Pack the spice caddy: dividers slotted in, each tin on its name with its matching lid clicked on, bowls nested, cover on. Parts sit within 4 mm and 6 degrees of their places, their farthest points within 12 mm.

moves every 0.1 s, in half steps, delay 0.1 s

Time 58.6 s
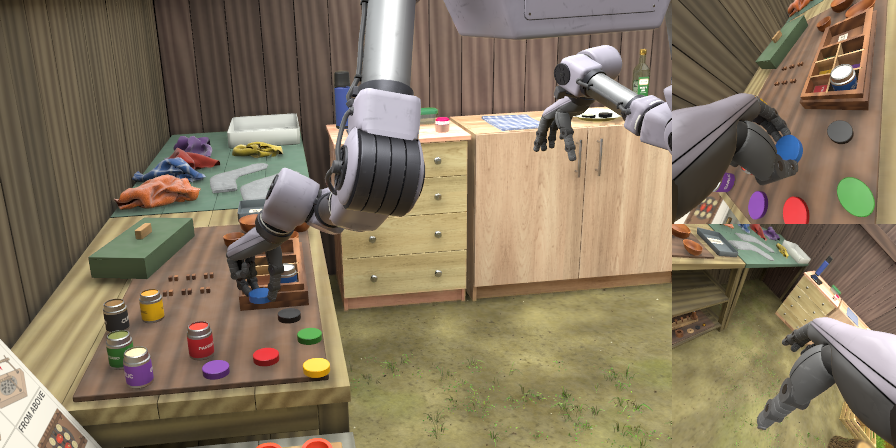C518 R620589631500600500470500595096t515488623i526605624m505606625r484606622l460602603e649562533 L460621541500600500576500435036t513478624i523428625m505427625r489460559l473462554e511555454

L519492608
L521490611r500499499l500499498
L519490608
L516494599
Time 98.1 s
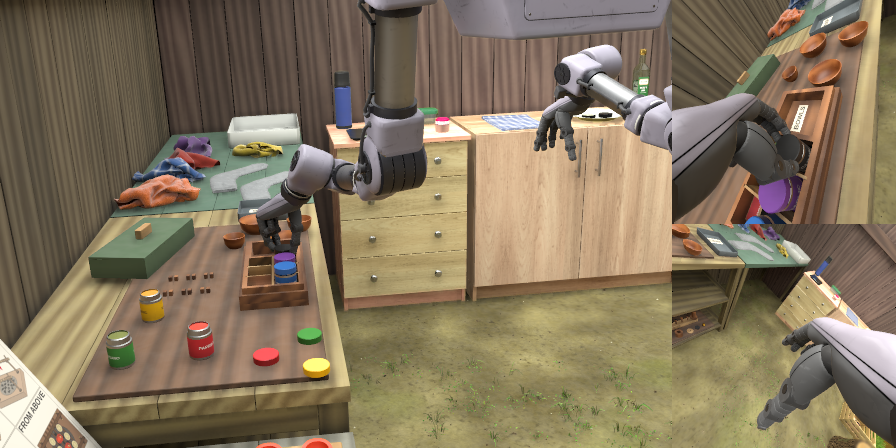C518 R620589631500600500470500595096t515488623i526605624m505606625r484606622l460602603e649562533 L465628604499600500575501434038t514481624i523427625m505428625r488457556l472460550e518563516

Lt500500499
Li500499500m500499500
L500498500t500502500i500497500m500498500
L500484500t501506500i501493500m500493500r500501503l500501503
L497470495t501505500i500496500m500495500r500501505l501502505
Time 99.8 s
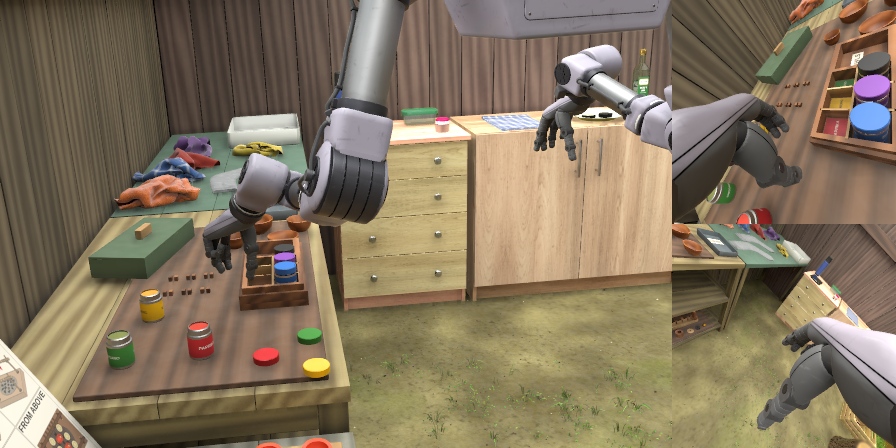C518 R620589631500600500470500595096t515488623i526605624m505606625r484606622l460602603e649562533 L444621551499600500575501434055t515488624i524418625m505418625r489460566l473463560e495555462

L461502400
L461502400
L463504403498498499500
L468508413
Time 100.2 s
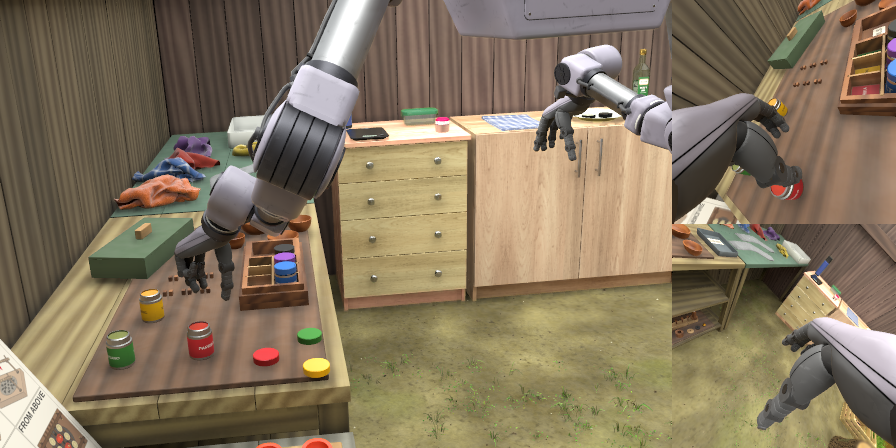C518 R620589631500600500469500595096t515488623i526605624m505606625r484606622l460602603e649562533 L436621533499600500575501434055t515488624i524418625m505418625r489460566l473463560e484543448

L478516443500500500500
L488524469
L497518491
hold
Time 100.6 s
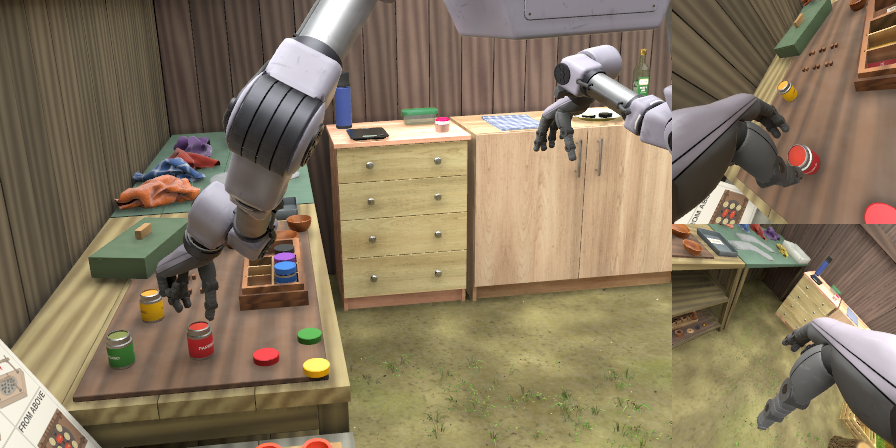C518 R620589631500600500470500595096t515488623i526605624m505606625r484606622l460602603e649562533 L432625522500600500576500435055t515488624i524418625m505418625r489460566l473463560e479534442

hold
hold
hold
hold
L500512500
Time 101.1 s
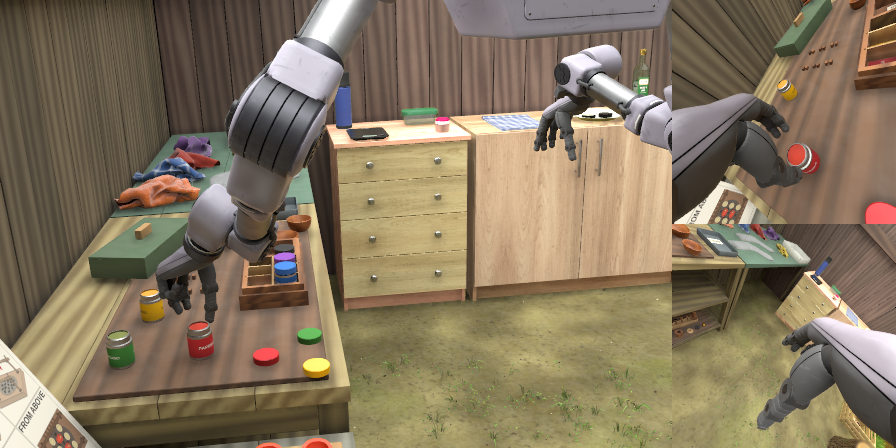C518 R620589631500600500470500595096t515488623i526605624m505606625r484606622l460602603e649562533 L432625522499600500576500435055t515488624i524418625m505418625r489460566l473463560e479534442

L502524499501500498500
L504532499
L502532501
L500530500
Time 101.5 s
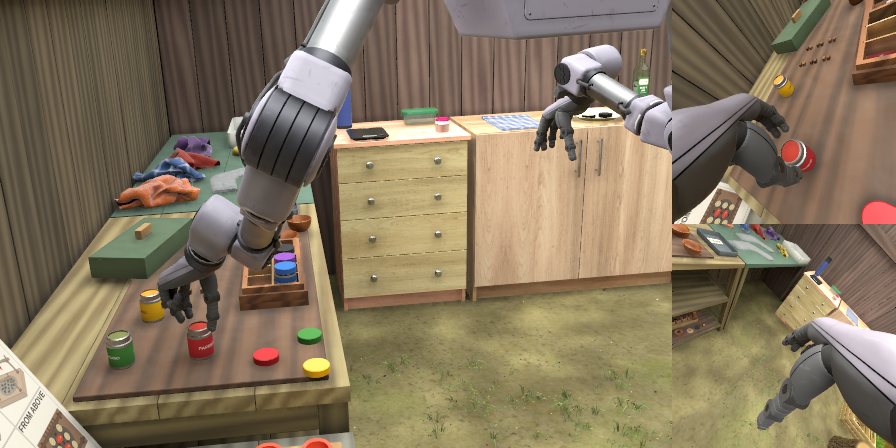C518 R620589631500600500470500595096t515488623i526605624m505606625r484606622l460602603e649562533 L432631522500600500576500435055t515488624i524418625m505418625r489460566l473463560e483539445

L500526500t500498500i500502500m500502500
L501516498t500495500i500505500m500505500
L500506500t500492500i499508500m500508500
L500502500t500489500i499510500m500510500
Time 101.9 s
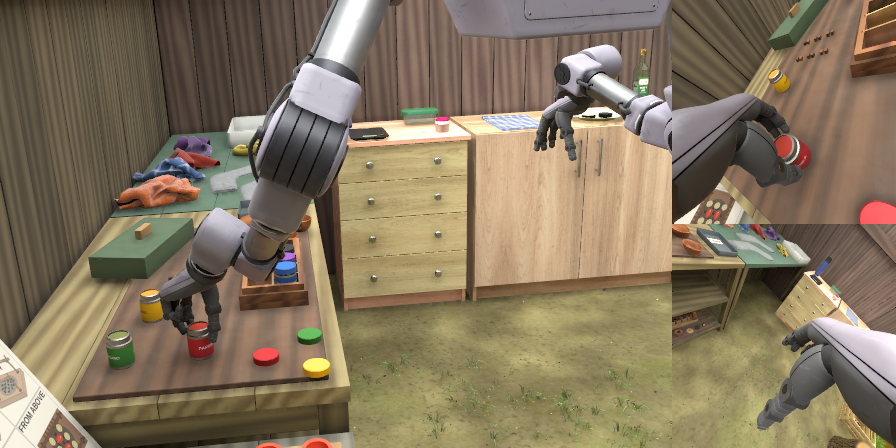C518 R620589631500600500470500595096t515488623i526605624m505606625r484606622l460602603e649562533 L432635522500600500576500435046t515483624i523423625m505423625r489460566l473463560e485542447

Lt500489500i499511500m500511500
Lt500497500i500501500m500501500
Lt502481495i500507498m500507497r500499498l500499498
Lt504465488i499514496m500514494r500500497l500500497
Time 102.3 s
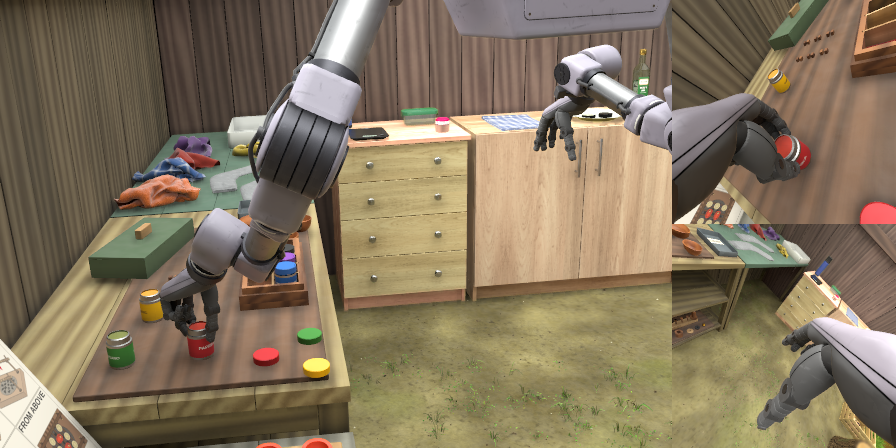C518 R620589631500600500470500595096t515488623i526605624m505606625r484606622l460602603e649562533 L432635522500600500576500435038t515480625i523427625m505427625r489460565l473462559e485542447

Lt504460484i498519494m500519492r500500497
L500498500t504462485i498520494r500500497l500500498
L500486500t505460483i498524493m500523491r500500497l500500498
L499468502r500500497l500500498
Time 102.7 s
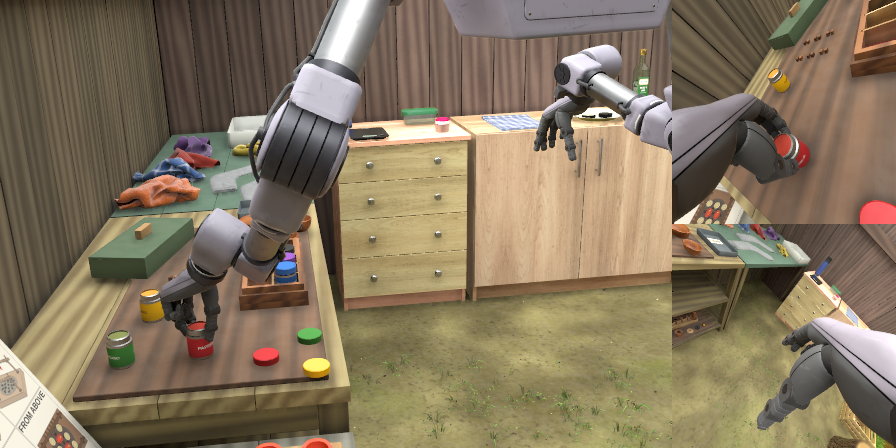C518 R620589631500600500470500595096t515488623i526605624m505606625r484606622l460602603e649562533 L432634522500600500576500435035t514477624i523427625m505427625r489460561l473462556e485541446

L498440501t504466488i498520495m500520493r500499497l500500498
L500418506t504469490i499518496m500518494r500499497l500499498
L508414528t504465487i498519495m500519493r500499497l500499498
L520428552t505462485i498521494m500520492r500499498l500499498
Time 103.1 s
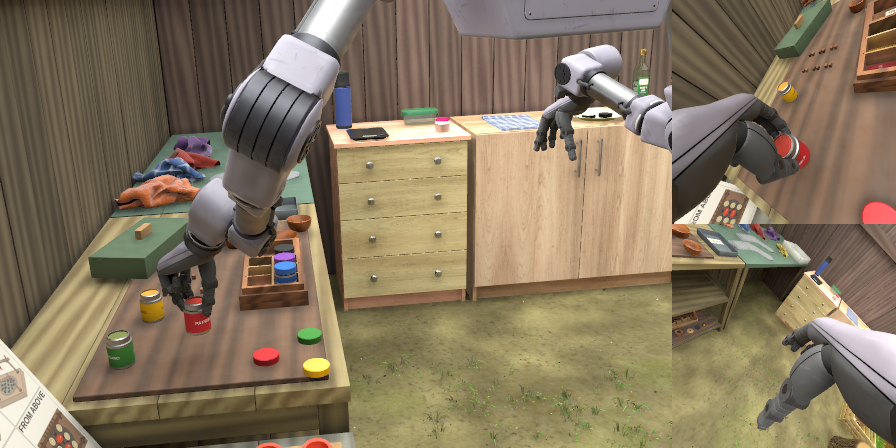C518 R620589631500600500470500595096t515488623i526605624m505606625r484606622l460602603e649562533 L433619524500600500576500435035t514478624i523428625m505427625r488459557l473462553e475530441

L529454576l500499498
L533480590t505463486r500499499
L537496597i498520494r500499499l500499499
L537500597
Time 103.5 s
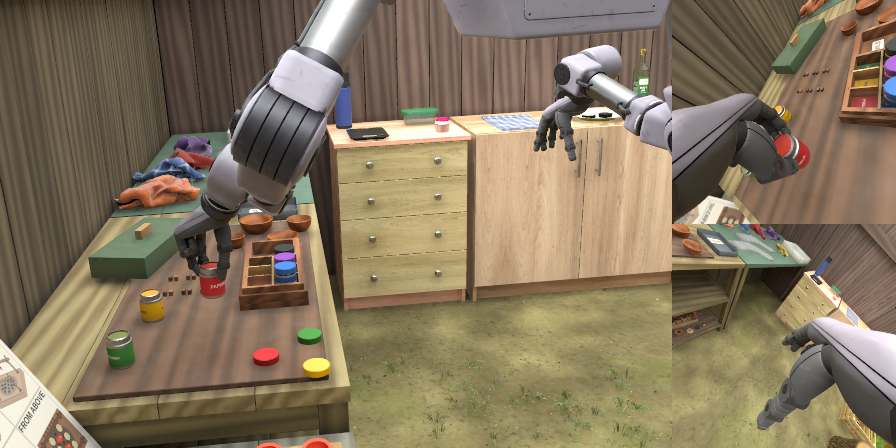C518 R620589631500600500470500595096t515488623i526605624m505606625r484606622l460602603e649562533 L439613539500600500576500435035t514478624i523428625m505427625r488458556l472461551e479538446

L535500598
L536498596
L534498594
L533502591
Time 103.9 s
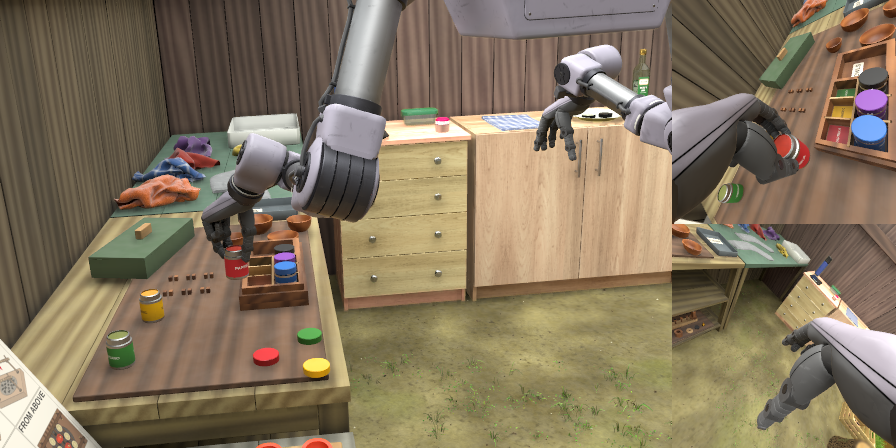C518 R620589631500600500470500595096t515488623i526605624m505606625r484606622l460602603e649562533 L448613562500600500576500435035t514478624i523428625m505427625r488457555l472460551e499559471

L530516586t505464487m500520493
L525530570
L516534538
L507532512
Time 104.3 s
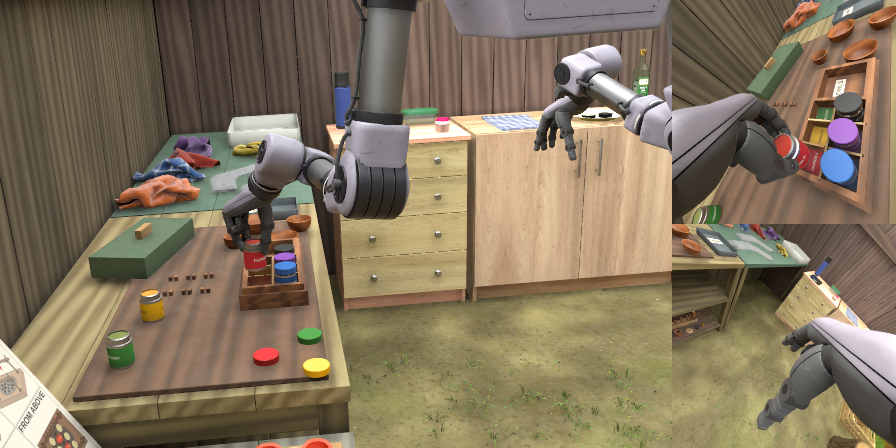C518 R620589631500600500470500595096t515488623i526605624m505606625r484606622l460602603e649562533 L454618577500600500576500435035t515478624i523428625m505428625r488457555l472460551e508564487

L501520498
L499508498
hold
hold
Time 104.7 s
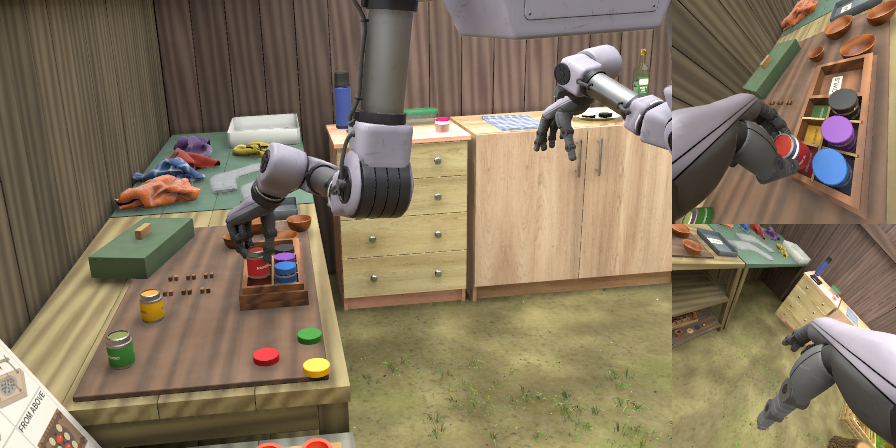C518 R620589631500600500470500595096t515488623i526605624m505606625r484606622l460602603e649562533 L454621577500600500576500435035t515478624i523428625m505428625r488457555l472460551e509565488

hold
L501508498
L501518498502500501500
L501532498
L501538498
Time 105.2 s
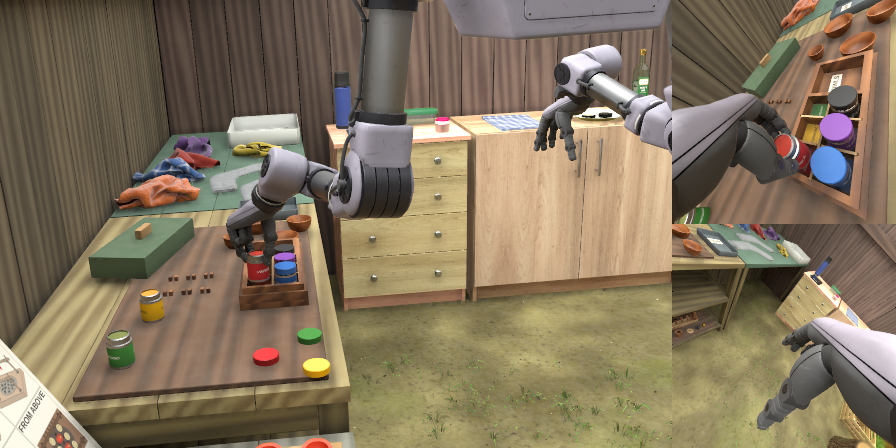C518 R620589631500600500470500595096t515488623i526605624m505606625r484606622l460602603e649562533 L454625576500600501576500435035t515478624i523428625m505428625r488457555l472460551e509565488

L500536500
L500526500
L500518500
L500510500t503473491i499514496m500514495
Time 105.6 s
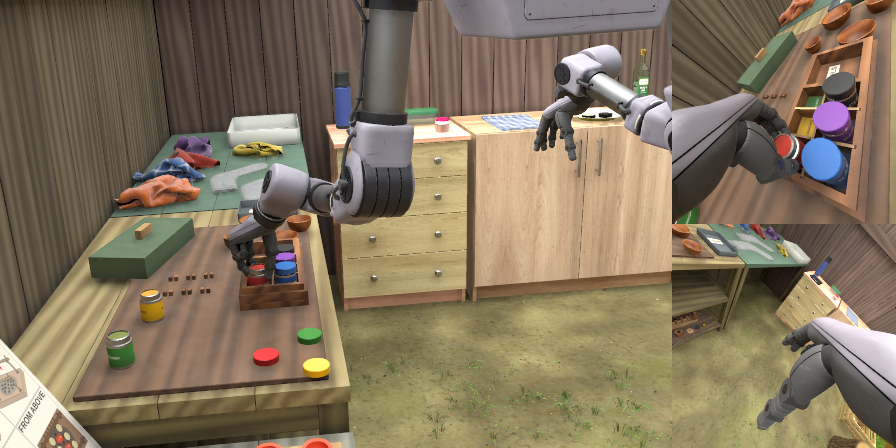C518 R620589631500600500470500595096t515488623i526605624m505606625r484606622l460602603e649562533 L454631576500600501576500435035t515478624i523428625m505428625r488457555l472460551e509565489

L499502502t501490498i500505499m500505499
Lt500501500i500499500m500499500
L500498500
Li500499500m500499500
Lt501500500i500499500
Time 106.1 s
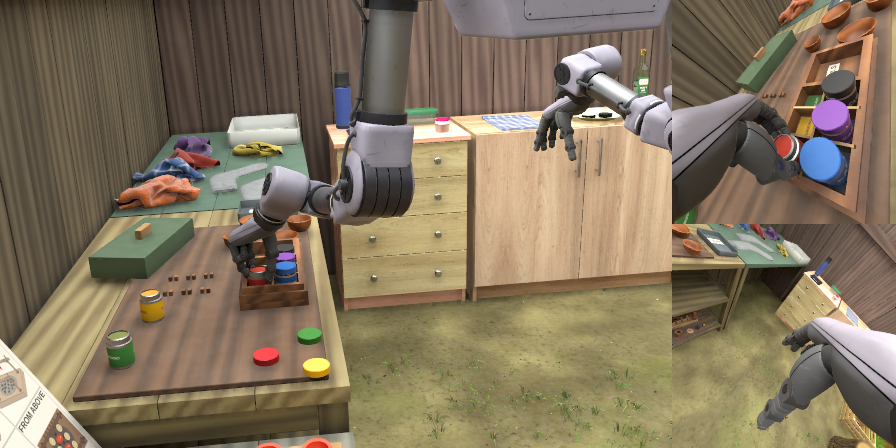C518 R620589631500600500470500595096t515488623i526605624m505606625r484606622l460602603e649562533 L454631576500600501576501435040t515481624i523426625m505426626r488457555l472460551e509565489

Lt500502500i500497500m500497500
Lt500507500i501494500m500493500r500501503l500501502
Lr500501505l500501504
Lt500504500i500497500m500497500r500501506l500501504
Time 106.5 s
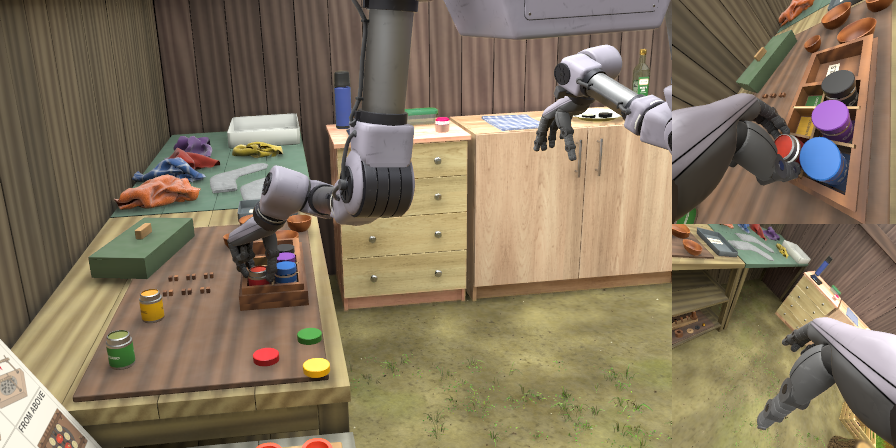C518 R620589631500600500470500595096t515488623i526605624m505606625r484606622l460602603e649562533 L454631576500600501576501435049t515485625i523422625m505421626r488458557l472461552e509565489

L500498500t501500500i500501500m500501500r500501506l500501505
L500484500t500499500i500501500r500501505l500501504
L500466494t500501500i500498500m500499500r500501504l500501504
L502456471t500502500
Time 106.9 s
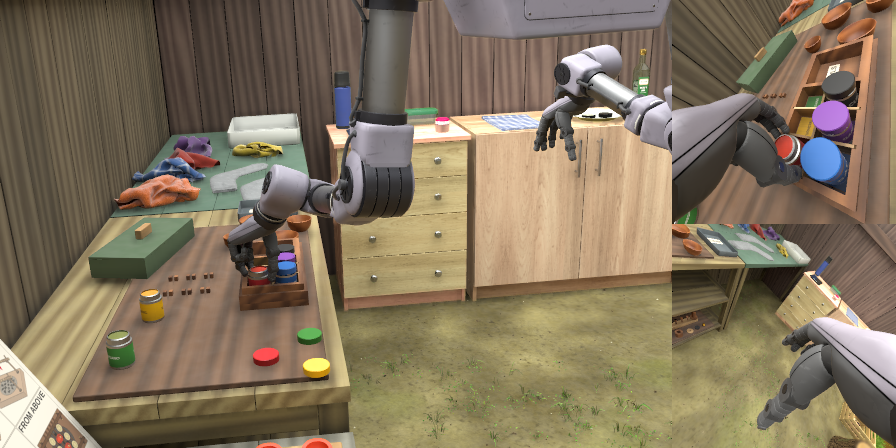C518 R620589631500600500470500595096t515488623i526605624m505606625r484606622l460602603e649562533 L454629576500600501576501435051t515486624i523421625m505420626r489459564l473462558e509565488

L509456444
L513472414
L514490400
L515500390
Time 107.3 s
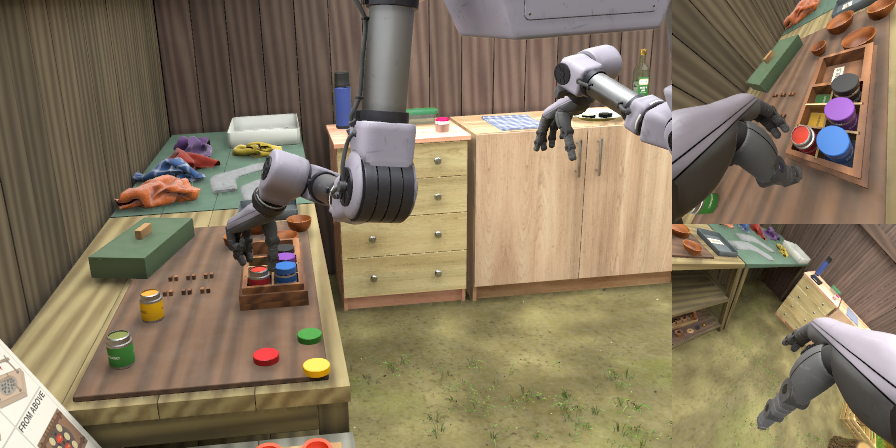C518 R620589631500600500470500595096t515488623i526605624m505606625r484606622l460602603e649562533 L455621563500600501576501435055t515488624i524419625m505419626r489460566l473463560e509561470

L515502390
L515502390498500499500
L515502390
L516502392
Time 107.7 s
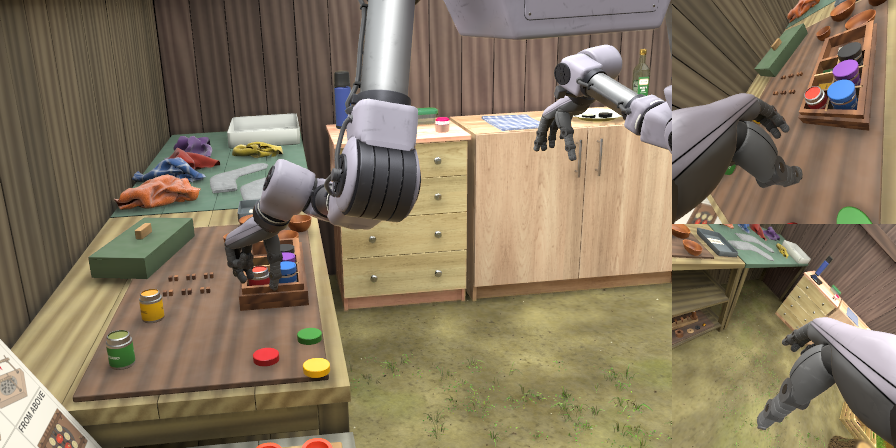C518 R620589631500600500470500595096t515488623i526605624m505606625r484606622l460602603e649562533 L458621539500600500576500435055t515488624i524418625m505419626r489460566l473463560e506549447

L516506392
L513528408
L509550430
L506554460
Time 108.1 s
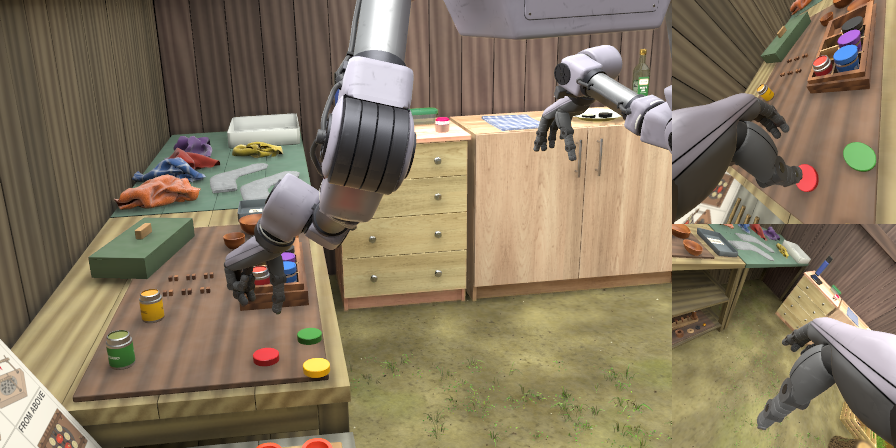C518 R620589631500600500470500595096t515488623i526605624m505606625r484606622l460602603e649562533 L461625518500600500576500435055t515488624i524418625m505419626r489460566l473463560e504538434

L502542486
L500524500
L499508502
L500502500
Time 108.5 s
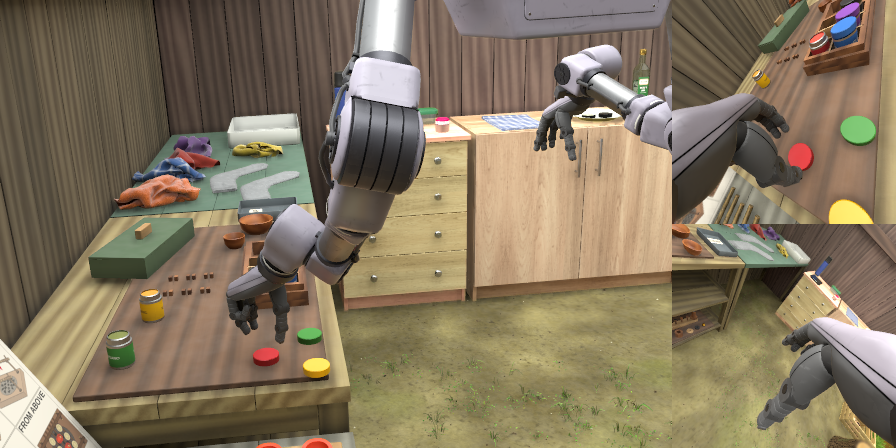C518 R620589631500600500470500595096t515488623i526605624m505606625r484606622l460602603e649562533 L461633514500600500576500435055t515488624i524418625m505419626r489460566l473463560e506540436

hold
L500500500
hold
hold
L500510500
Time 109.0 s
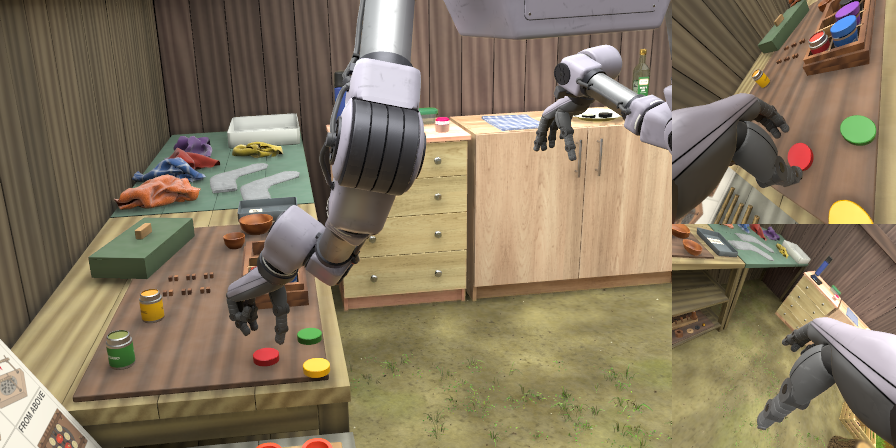C518 R620589631500600500470500595096t515488623i526605624m505606625r484606622l460602603e649562533 L461633514500600500576500435055t515488624i524418625m505419626r489460566l473463560e506540436

L500520500
L500532500
L500538500498498499500
L500534500
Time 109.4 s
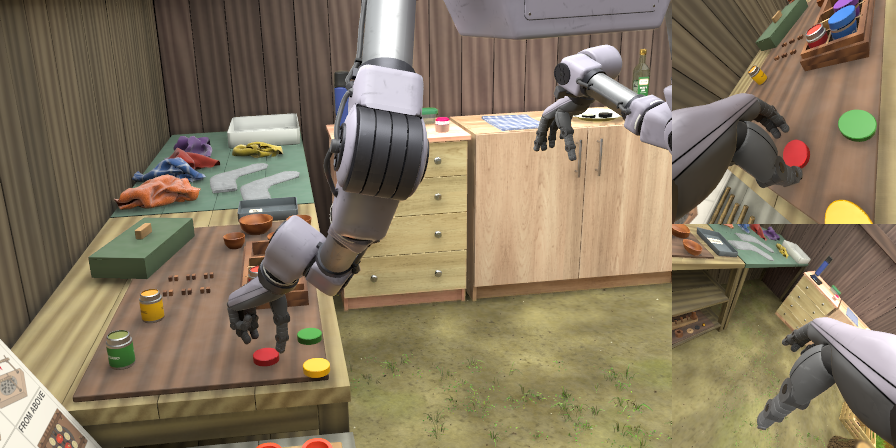C518 R620589631500600500470500595096t515488623i526605624m505606625r484606622l460602603e649562533 L461638514500600500576500435055t515488624i524418625m505419626r489460566l473463560e507542438

L499524502500500500500t500498500i500502500m500502500
L498514499t500495500i500505500m500505500
L498506499t500495500m500506500
L500502500t500495500i500505500m500506500
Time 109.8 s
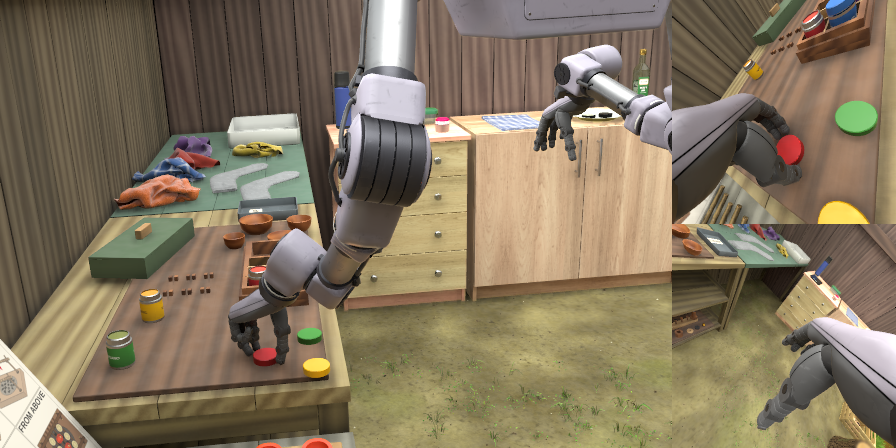C518 R620589631500600500470500595096t515488623i526605624m505606625r484606622l460602603e649562533 L461643514500600500576499435047t515484624i523422625m505423626r489460566l473463560e509545441

Lt500496500i500505500m500506500
Lt500496500i500505500m500506500
L500500500t500501500i500505500m500501500
Li500505500
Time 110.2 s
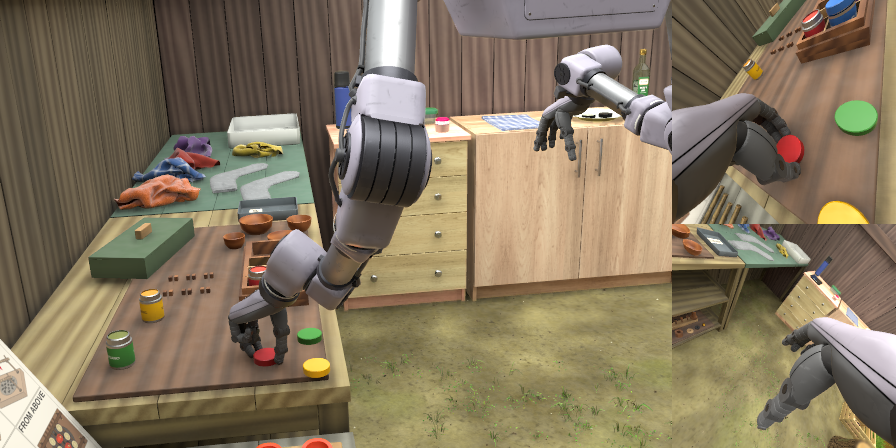C518 R620589631500600500470500595096t515488623i526605624m505606625r484606622l460602603e649562533 L461643514500600500576500435040t515483625i523428625m505428626r489460566l473463560e509545441

Lt500491498i500503499m500505498
L500498500t502473494i499509498m500513496r500500498l500500498
L500486500t502471493i499510497m500514495r500500497
L500468500t503471492i499513497m500515495l500500497
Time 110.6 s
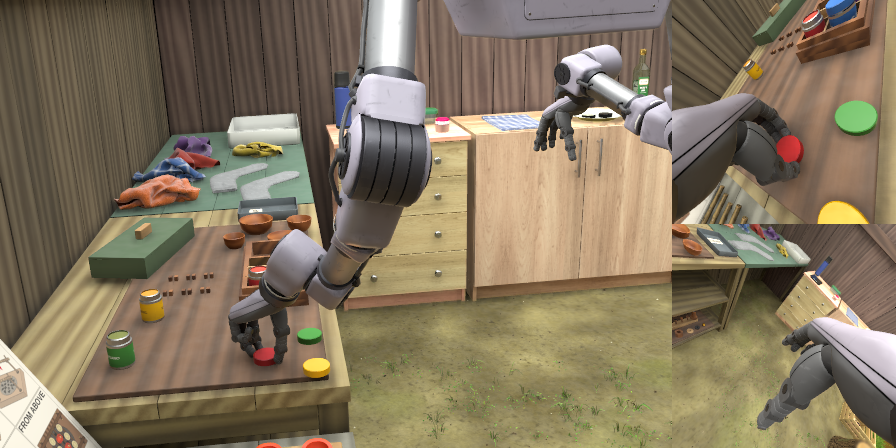C518 R620589631500600500470500595096t515488623i526605624m505606625r484606622l460602603e649562533 L461642514500600500576500435037t515480624i523429625m505428625r489460564l473463558e509545441

L499442502t503469491i499515496m500517494r500500497
L498422506r500500497l500500498
L496414526t503468490i499515496l500500498
L493424552t504464487i499517495m500519492r500500497l500500498
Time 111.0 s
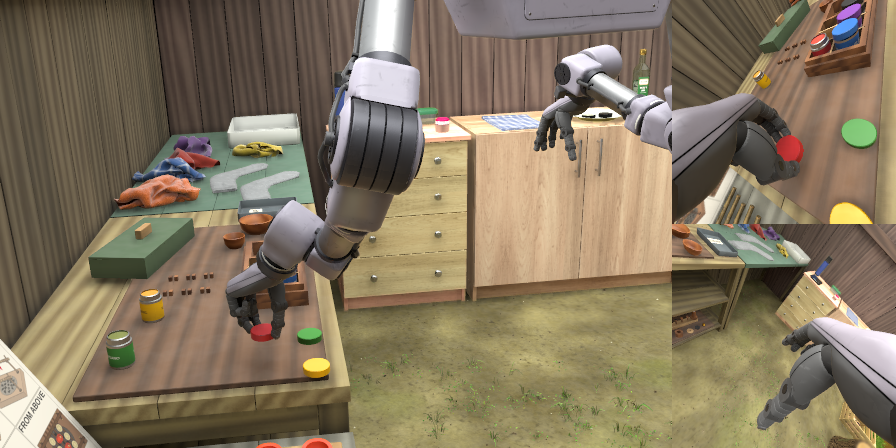C518 R620589631500600500470500595096t515488623i526605624m505606625r484606622l460602603e649562533 L461627517500600500576500435036t515480624i523429625m505429625r489460561l473463556e504538434

L491452577t504460485i498519494m500521491l500500498
L489476593t505459484i498520494m500522491r500499497l500499498
L487490598l500499498
L486494600r500499498l500499498
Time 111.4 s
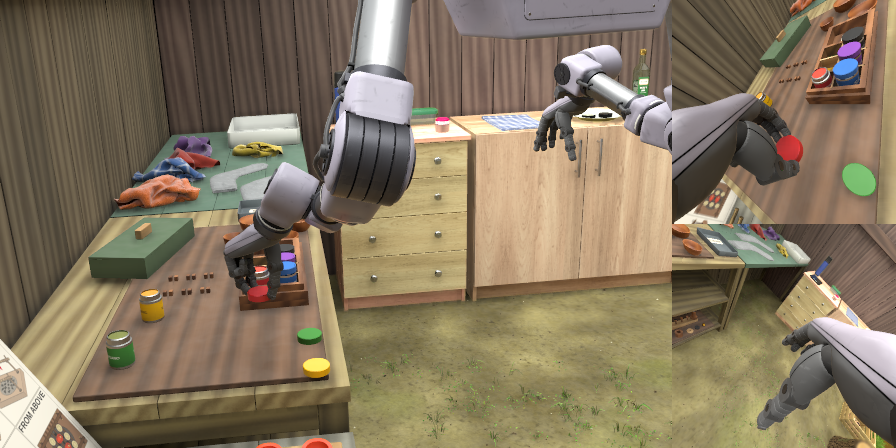C518 R620589631500600500470500595096t515488623i526605624m505606625r484606622l460602603e649562533 L459620535500600500576499435036t515479624i523429625m505428625r488459557l473462553e505548446

L486494602r500499499
L488494603
L488494603r500499499l500499499
L486494600
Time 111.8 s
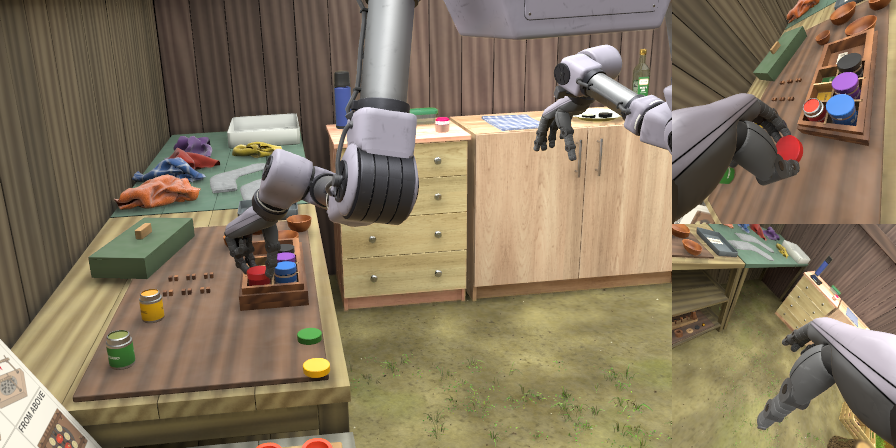C518 R620589631500600500470500595096t515488623i526605624m505606625r484606622l460602603e649562533 L456619557501600499576499435036t515479624i523429625m505428625r488458556l473461552e508560467

L487494598501500502500
L488496586
L492504560
L495512532
